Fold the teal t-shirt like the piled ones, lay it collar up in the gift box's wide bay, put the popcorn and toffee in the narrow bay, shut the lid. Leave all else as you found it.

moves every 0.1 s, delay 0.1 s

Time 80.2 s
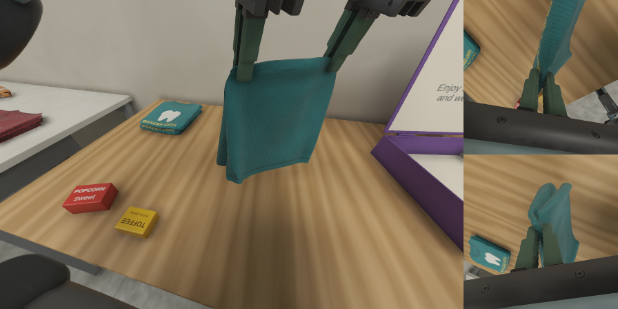C542 R544517324492596527527528408008e590495253 L505517313492596527527528408008e438495297 E515542

R503492497507511502500e511505497 L500493512507511502500
R503492498507511502500e510505498 L500492513507511502500
R504493499507511501500e508504498 L500492514507511501500
R503493499507510501500e506500496 L501493513507510500500
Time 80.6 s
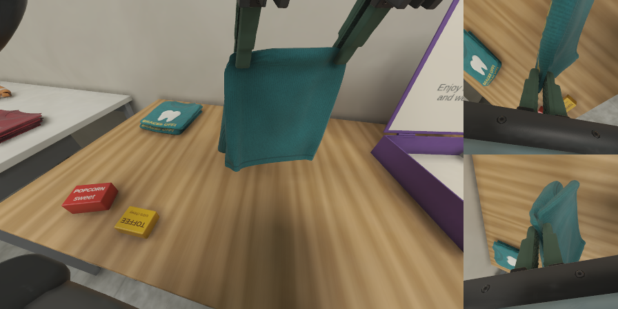C542 R546513324496592538511538408008e594497252 L505513319495592538511538408008e436494296 E515542

R502493498506509501500e505498495 L501493512507510500500
R502493498506508500500e503497496 L501493510506509501500
R501494499505507500500e503501498 L501495509505507501500
R501496500504506500500e502502500 L501496508505505500500
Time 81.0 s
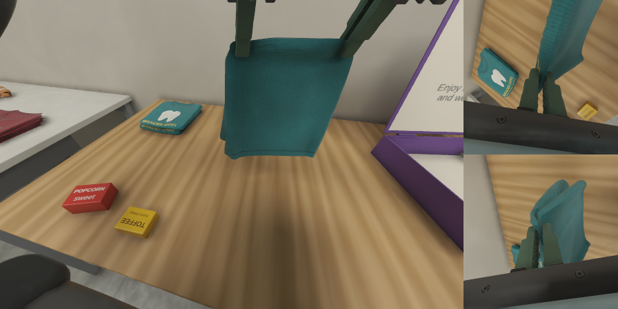C542 R547510323500589547499547412008e596496251 L506511323500588547498547412008e434494296 E515542

R501497500503505500500e501502501 L500497506504504499500
R501497499502503500500 L500498504502503500500
R500499500501501500500 L501499502501502500500
R500500500501501500500 L501499501
